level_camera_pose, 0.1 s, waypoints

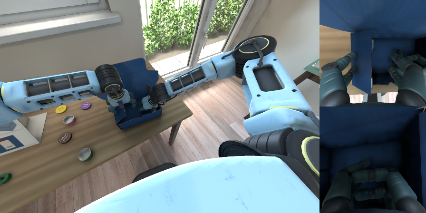R -87 519 354, -42 86 28, 87 30 38, 0, tips 19 -12 129, 19 -21 85, -19 -21 85, -19 -20 130. L -180 433 307, -12 96 25, 91 1 41, 74, tips 19 45 131, 19 -44 131, -19 -45 131, -19 45 131. Base. Head -20 55. Camera 536, 0 82 57, 100 0 0
R478630339458586528587530538000t500500500i500500500m500500500r500500500 L455608327488596525591501541074t500500500i500500500m500500500r500500500 B500500500 E500500

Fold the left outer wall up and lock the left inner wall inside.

R478632338460587529588527538000t500500501r500506502 L452609326487596524591502541074t500499500i500499500m500504501r500501500
